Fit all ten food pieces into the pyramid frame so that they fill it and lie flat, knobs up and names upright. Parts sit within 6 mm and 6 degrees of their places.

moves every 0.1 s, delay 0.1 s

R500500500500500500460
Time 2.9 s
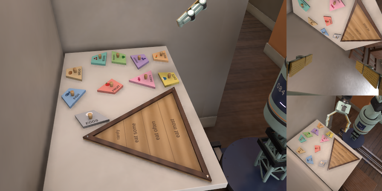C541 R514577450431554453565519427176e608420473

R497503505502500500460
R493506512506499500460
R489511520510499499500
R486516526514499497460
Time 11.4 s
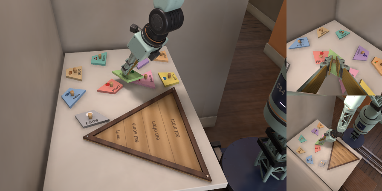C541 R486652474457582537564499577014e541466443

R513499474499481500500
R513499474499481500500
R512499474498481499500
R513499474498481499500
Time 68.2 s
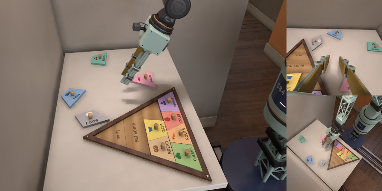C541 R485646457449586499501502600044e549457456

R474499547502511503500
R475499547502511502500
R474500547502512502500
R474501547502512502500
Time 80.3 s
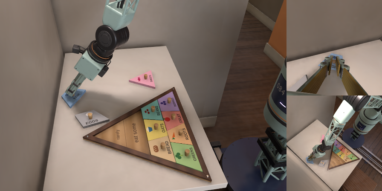C541 R429662451443580515526500597014e526487439

R517477486500497500500
R527482476500494499500
R535486469500492500500
R539491466500491499500
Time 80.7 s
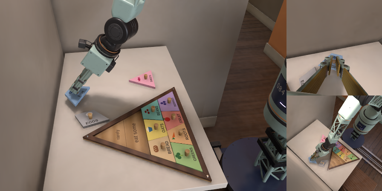C541 R438653444441580512519500598014e532478437

R541496464500491499500
R541496464499491499500
R541498463499491498500
R541499464499491498500
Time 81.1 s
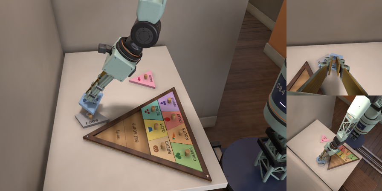C541 R456650428439579504506499600014e538470429

R541499463499491499500
R541501463499490499500
R542502463499490498500
R542502464499490498500
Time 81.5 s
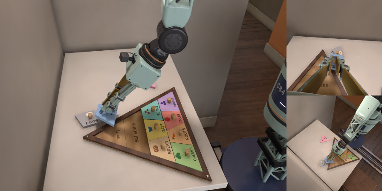C541 R474650413440580496493499600014e542466420

R541502464499490499500
R539504464499491499500
R536506468499492499500
R530507474499493499500
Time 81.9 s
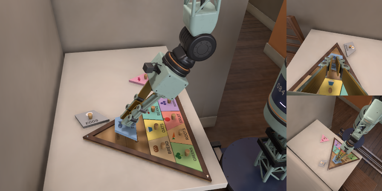C541 R492651398441580489480499598014e545465410

R519510483499495499500
R510511491499497499500
R504509497
hold
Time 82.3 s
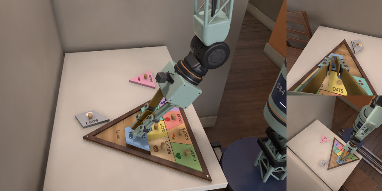C541 R500655391442580485475500597014e545469403

hold
hold
R500503500500499500500
R500507500
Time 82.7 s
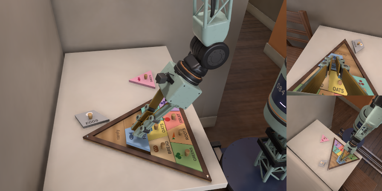C541 R500655391442580484474500597014e544469403

R500510500
R500510500
R501509500
R501506499
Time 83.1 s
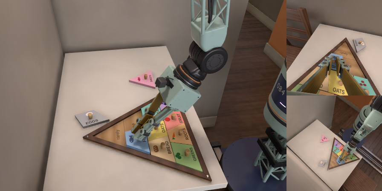C541 R500659391442580484473500596014e541473402

R501503499
R501502499500500500529
hold
hold
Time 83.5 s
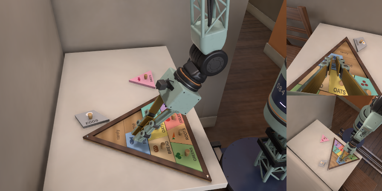C541 R500661391442580484473500596016e540475401

hold
hold
hold
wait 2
R498490501
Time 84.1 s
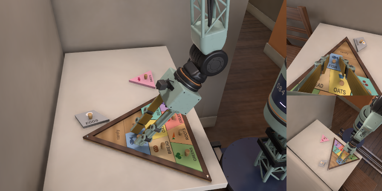C541 R500661391442580484473500596044e540475401

R495480504500502500500
R484476511500507500500
R470480517500512499500
R460485522500516499500
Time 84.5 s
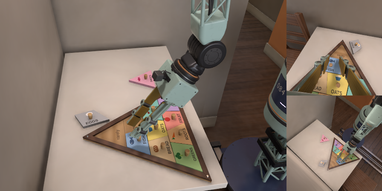C541 R495653394441580488480501598044e544468404

R457489525501518499500
R455494526501519499500
R455497526501520500500
R456499525502519500500
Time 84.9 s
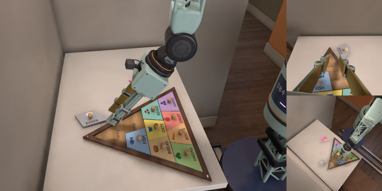C541 R473649406442582504510502599044e546465409

R458501524502518500500
R462502522501517501500
R467505519501515501500
R477509513502510501500
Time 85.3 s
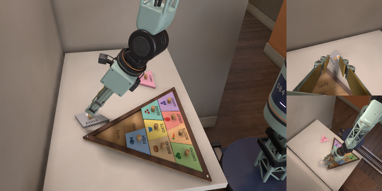C541 R458650415446582517532501595044e543468410

R487511507502506501500
R495508503
hold
hold
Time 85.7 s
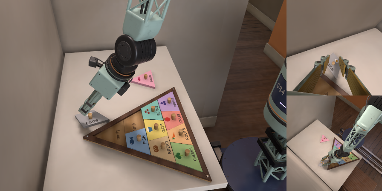C541 R453654418447582522539500592044e539474410

hold
R499508500
R499514500
R499518500
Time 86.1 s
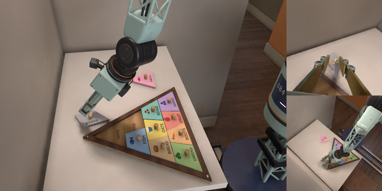C541 R453655418447582523539500592044e538475409

R501516500
R501513500
R500509500
hold
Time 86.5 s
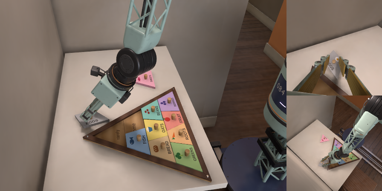C541 R453662418447582523539500592044e534480408

hold
hold
R500500500500500500460
R500500500500500500460
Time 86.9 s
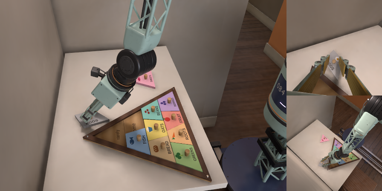C541 R453662418447582523539500592044e534481408

R500500500500500500460
R500500500500500500464
hold
hold
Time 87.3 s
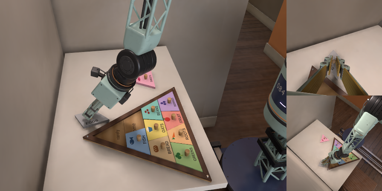C541 R453662418447582523539500592015e534481408

hold
hold
R501490500500499500500
R503481500500497500500
R509478500500492500500
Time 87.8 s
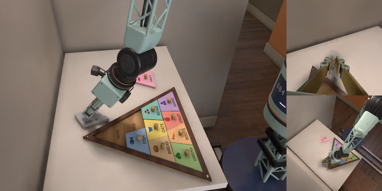C541 R453660417446581522538500593014e535480408

R513482499499488500500
R518487499499485500500
R519492498499483499500
R519496497500482499500
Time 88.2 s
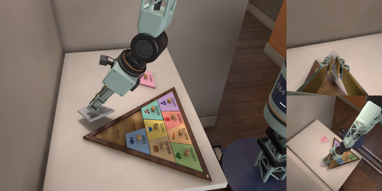C541 R460652417442581512519500598014e540471413

R519496498499482499500
R519497497499482499500
R519498498499481499500
R519499497498481499500
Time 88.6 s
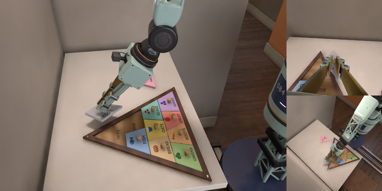C541 R468651416442581497493498600014e542467421

R520499498498482499500
R519500498498482499500
R519500498499481499500
R519500498499481499500
